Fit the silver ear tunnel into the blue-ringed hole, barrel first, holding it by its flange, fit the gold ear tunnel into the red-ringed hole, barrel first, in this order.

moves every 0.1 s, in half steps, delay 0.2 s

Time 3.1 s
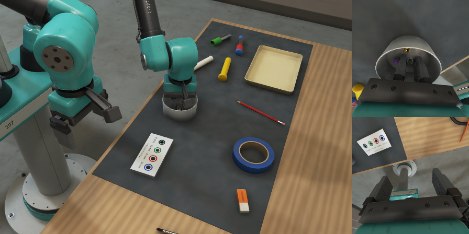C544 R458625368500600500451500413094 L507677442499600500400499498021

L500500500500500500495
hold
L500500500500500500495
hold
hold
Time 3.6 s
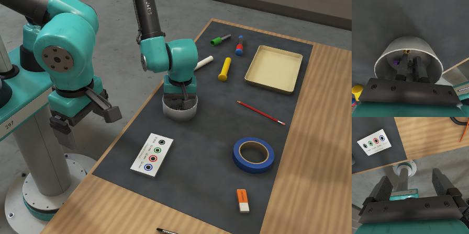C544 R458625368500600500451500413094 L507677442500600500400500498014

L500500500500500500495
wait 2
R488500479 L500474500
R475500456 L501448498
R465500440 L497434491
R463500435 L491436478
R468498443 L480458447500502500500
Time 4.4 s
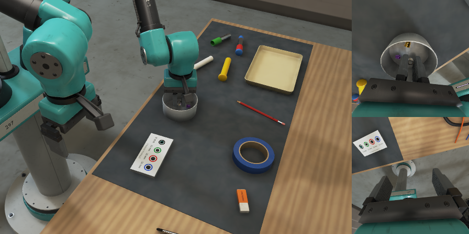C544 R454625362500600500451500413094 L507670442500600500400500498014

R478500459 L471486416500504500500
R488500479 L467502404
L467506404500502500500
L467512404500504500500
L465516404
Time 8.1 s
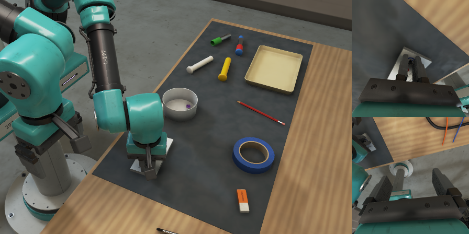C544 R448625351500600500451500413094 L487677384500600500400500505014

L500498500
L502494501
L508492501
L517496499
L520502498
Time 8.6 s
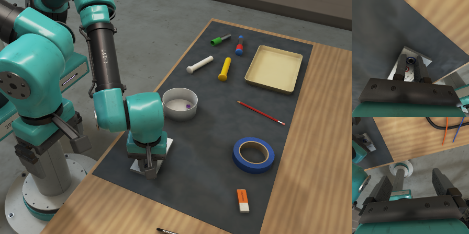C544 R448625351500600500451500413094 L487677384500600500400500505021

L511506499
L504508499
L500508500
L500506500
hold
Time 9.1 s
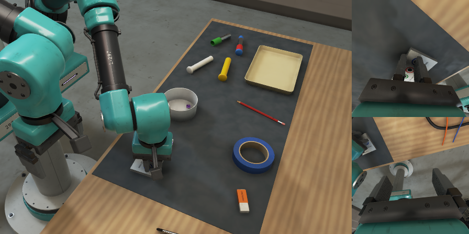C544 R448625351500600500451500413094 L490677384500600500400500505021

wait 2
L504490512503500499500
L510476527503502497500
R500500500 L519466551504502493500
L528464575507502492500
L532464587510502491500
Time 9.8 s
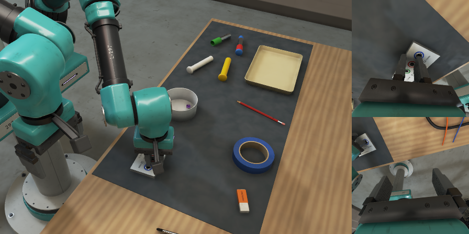C544 R448625351500600500451500413094 L492674388502600501400502506021

L533464589510504491500
L534466594510504491500
L533470591510502489500
L534478594510502489500
L535490592510504491500
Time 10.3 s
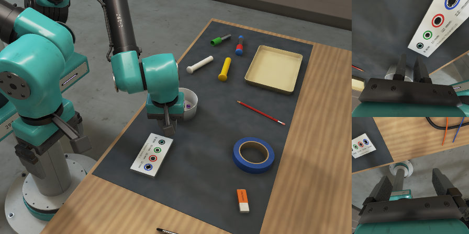C544 R448625351500600500451500413094 L501664412511599509401510509021

L533496589510504491500
L528500579510502491500
L522500560507502492500
L516500541504502495500
L508500522
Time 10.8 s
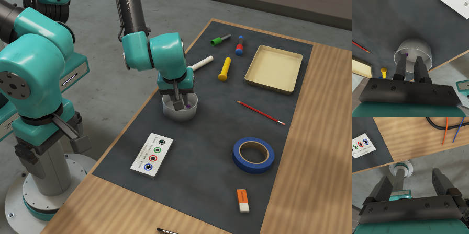C544 R448625351500600500451500413094 L509662436520596517403518513021

hold
hold
hold
L500526500
L502550501
L502556501
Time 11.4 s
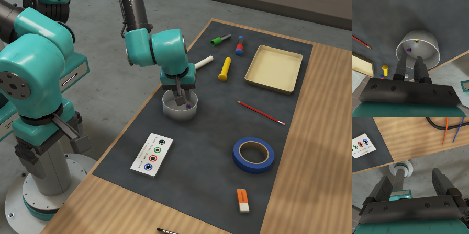C544 R448625351500600500451500413094 L511662440522596518403520514021

L498546499
L500534500
L500524500
L500514500
L500508500
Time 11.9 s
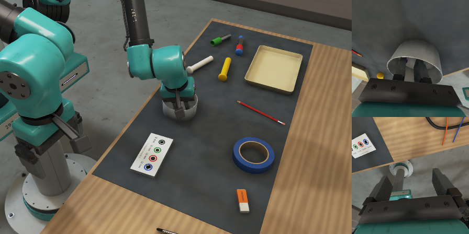C544 R448625351500600500451500413094 L511674440522596518403519514021

L500504500
hold
hold
L500502500
L499502502500500500497
hold
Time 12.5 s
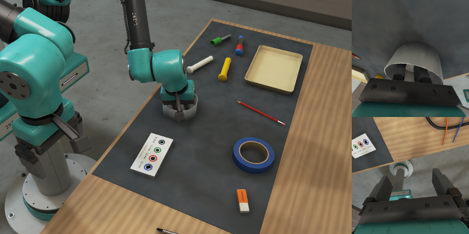C544 R448625351500600500451500413094 L511677440522596518403519514021

hold
L500500500500500500497
hold
L500500500500500500497
hold
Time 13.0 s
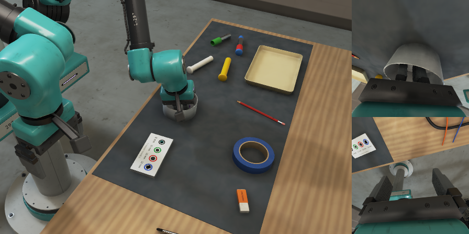C544 R448625351500600500451500413094 L511677440522596518403519514015

hold
L500500500500500500496
L500500500500500500509
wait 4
L500474500
L500446500
L496428499500496500500
L491426495500492500500
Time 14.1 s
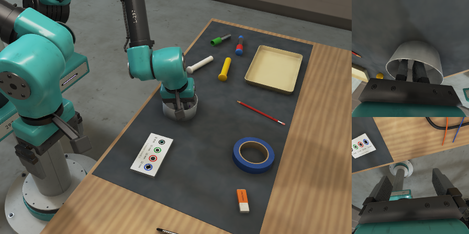C544 R448625351500600500451500413094 L511673440522596518403520514014

L479452480497482501500
L469484466493470502500
L465500459493466502500
L465500461493466502500
L463502458491464503500
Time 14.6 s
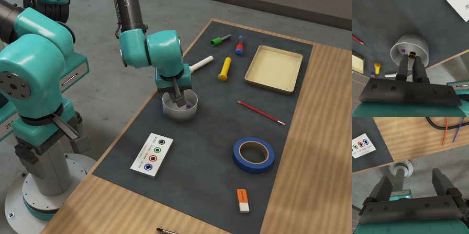C544 R448625351500600500451500413094 L505661435518597518402519496014

L463502460491464503500
L463504458491464501500
L465510461491464501500
L463516460491464501500
L465516461491466501500
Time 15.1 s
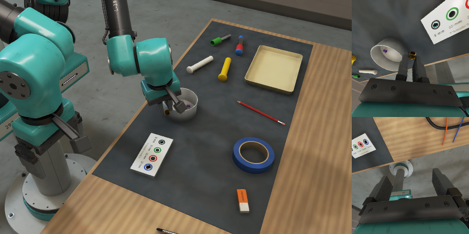C544 R448625351500600500451500413094 L495662424511598515409516462014

L465516459491466503500
L463516458491464503500
L463516460491464501500
L465518461491464501500
L465518459491464503500
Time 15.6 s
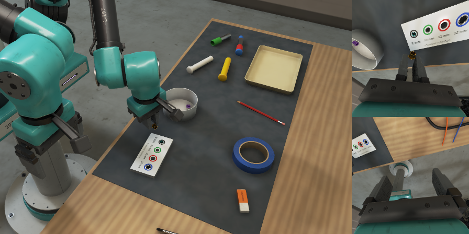C544 R448625351500600500451500413094 L485666413505599510427510432014

L465516459491464503500
L465516461493466502500
L468516464493468502500
L472514470493474502500
L480514477494482500500
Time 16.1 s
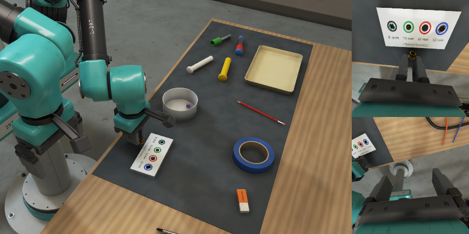C544 R448625351500600500451500413094 L476671401501600503454503411014

L489516488497490501500
L497518497499496502500
L500514500
L500508500
L500504500
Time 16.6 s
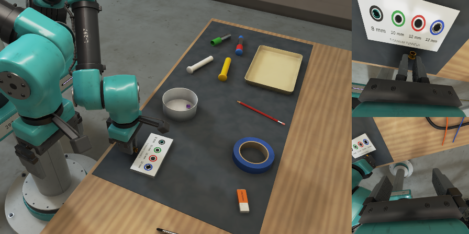C544 R448625351500600500451500413094 L472675397499600500466500406014

hold
hold
L502504501501496498500
L503506499501492498500
L505506497500494500500
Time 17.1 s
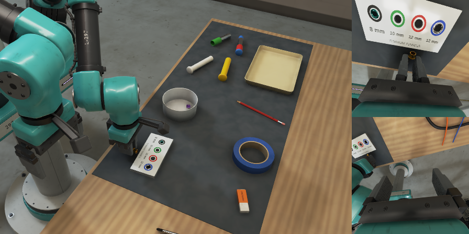C544 R448625351500600500451500413094 L472676397500600500466500406014

L507504498498496499500
L507500498
L508496496500498500500
L508494496
L509496497
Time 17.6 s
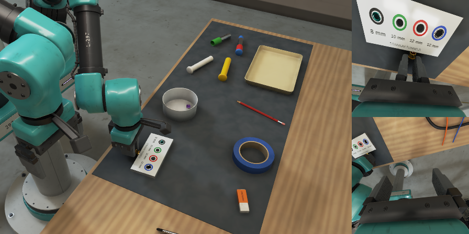C544 R448625351500600500451500413094 L474677397500600500470500404014

L509496497
L509500497
L510500495
L510502495
L508502496
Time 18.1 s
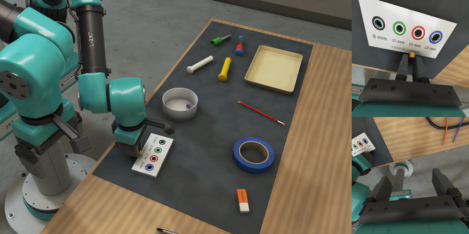C544 R448625351500600500451500413094 L476676396500600500471500404014

L507504498
hold
L502502501
hold
hold
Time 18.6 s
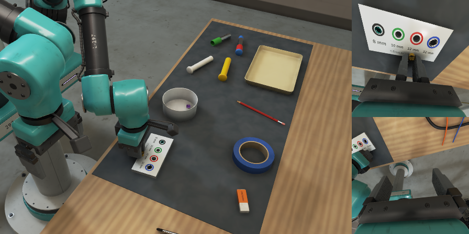C544 R448625351500600500451500413094 L478676395500600500471500404014

L512494496500500500504
L526488492
L531490489
L531496489
L524500491
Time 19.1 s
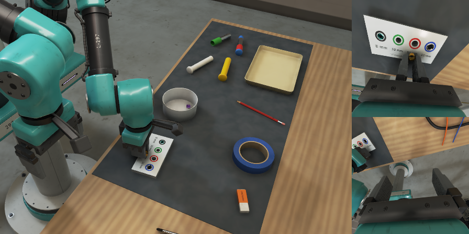C544 R448625351500600500451500413094 L482675394500600500471500404014

L515500494
L508500496
L504502499
hold
L500502500
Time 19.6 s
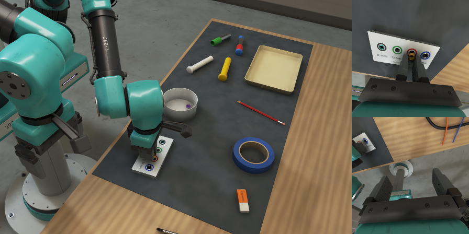C544 R448625351500600500451500413094 L486675392500600500471500404014

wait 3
L500502500
L498506499
L498508499
L500508500
L502508501
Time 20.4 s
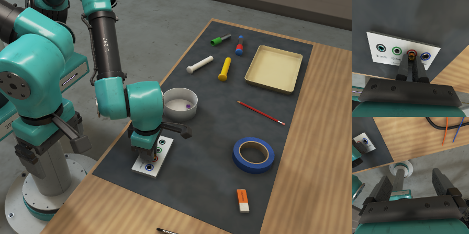C544 R448625351500600500451500413094 L486676392500600500471500404014

L500508500
L500508500
L498508499
hold
hold
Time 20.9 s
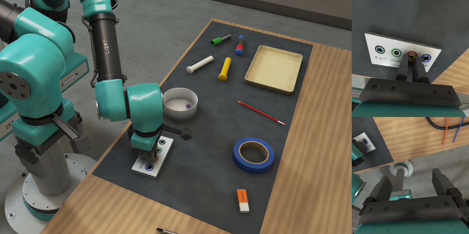C544 R448625351500600500451500413094 L487677392501600500471500404014

L489498503
L479490506
L479492506
L484500505
L491504503
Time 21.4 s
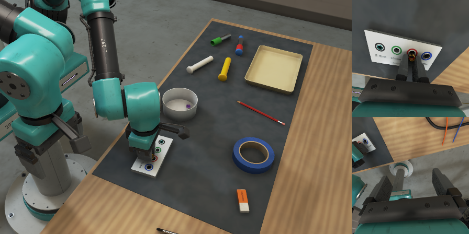C544 R448625351500600500451500413094 L484676393500600500471500404014

L497504501
hold
L500502500
hold
hold
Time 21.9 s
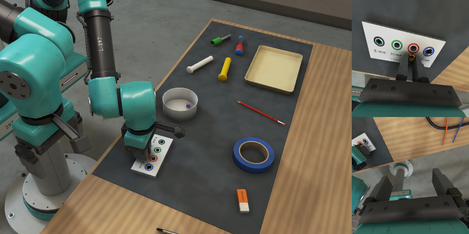C544 R448625351500600500451500413094 L482676393500600500471500404014

L500502500500500500510
L500502500500500500508
hold
hold
L501498498
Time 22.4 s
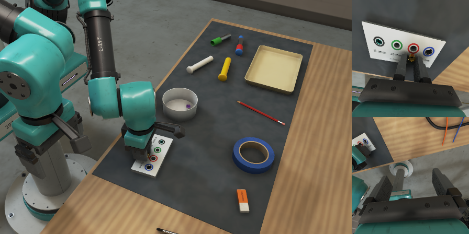C544 R448625351500600500451500413094 L482677393500600500471500404022

L503494499
L503494499
L500496500
hold
hold
hold
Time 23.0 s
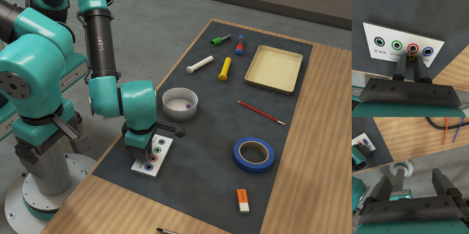C544 R448625351500600500451500413094 L482676393500600500471500404022

L500500500500500500495
hold
hold
L500500500500500500495
hold
L500500500500500500495
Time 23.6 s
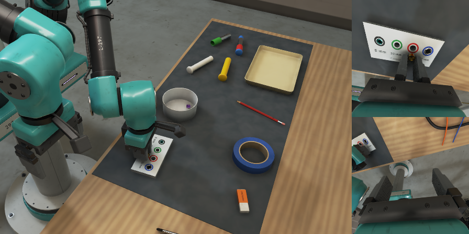C544 R448625351500600500451500413094 L482676393500600500471500404017

hold
hold
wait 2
L511494497
L521488494
L519492494
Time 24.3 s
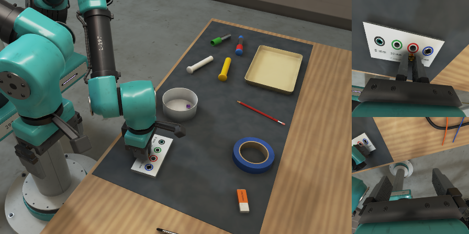C544 R448625351500600500451500413094 L483676393500600500471500404014

L512500496
L509502499
L504502499
hold
L500504500
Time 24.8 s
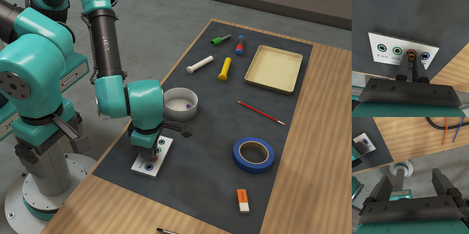C544 R448625351500600500451500413094 L487674392500600500471500404014

L500502500
hold
hold
L500502500
L500506500
L500510500
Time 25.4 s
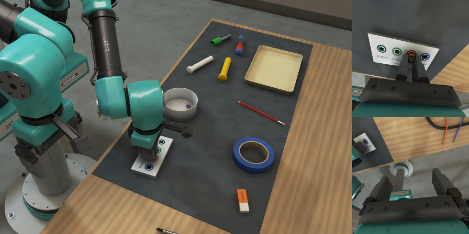C544 R448625351500600500451500413094 L487675392500600500471500404014

L500510500
L500508500
L500508500
L500506500
hold
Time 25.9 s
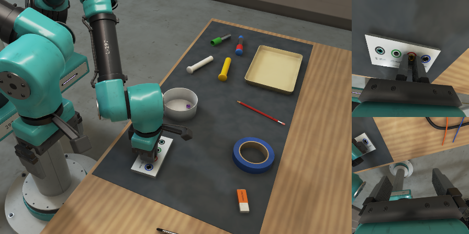C544 R448625351500600500451500413094 L487677392500600500471500404014

hold
L500502500500500500510
L500502500500500500506
hold
hold
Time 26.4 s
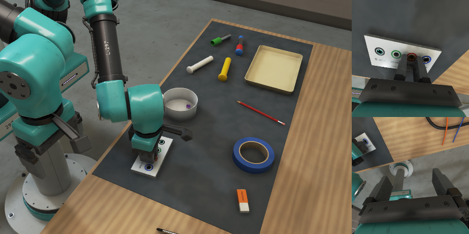C544 R448625351500600500451500413094 L487677392500600500471500404023

L499500502
L501494504
L503492509
L507494517
L507502517
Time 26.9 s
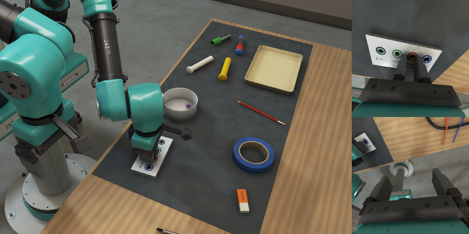C544 R448625351500600500451500413094 L487677393500600500471500404020

L503506509
L499508502
L498506499
L500506500
hold
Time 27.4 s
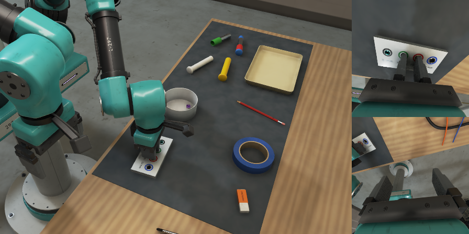C544 R448625351500600500451500413094 L488677395500600500471500404020

hold
L498484499
L497462501502500501513
L492438512
L484430522500500500526
L477422530
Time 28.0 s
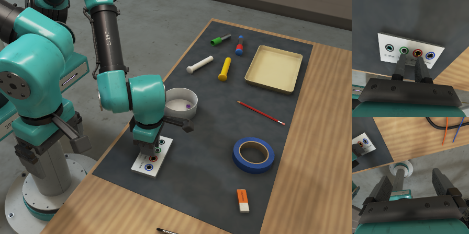C544 R448625351500600500451500413094 L487672396500600500471500404029

L473422535500500500522
L473426535
L479438531502500501511
L484452524
L489468515
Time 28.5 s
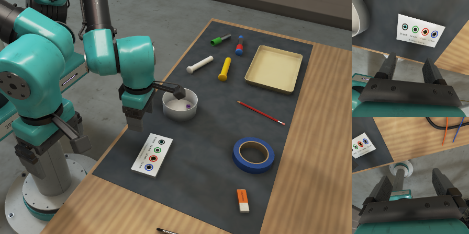C544 R448625351500600500451500413094 L481651404501600500471500404068

L494484506499500502500
hold
L500500500500500500500
hold
hold
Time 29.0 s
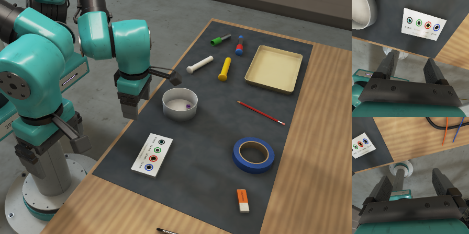C544 R448625351500600500451500413094 L479645407500600500471500404070

hold
hold
hold
hold
hold
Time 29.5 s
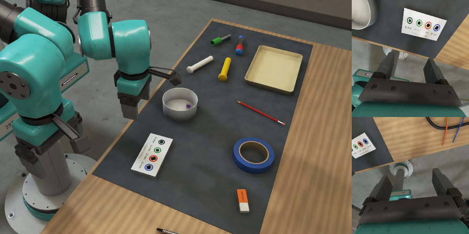C544 R448625351500600500451500413094 L479645407500600500471500404070

hold
hold
hold
hold
hold
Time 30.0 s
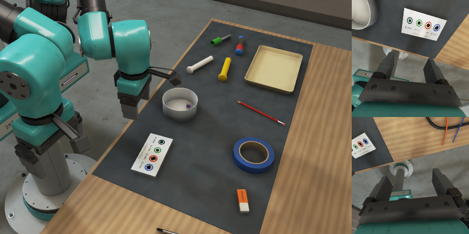C544 R448625351500600500451500413094 L479645407500600500471500404070

done
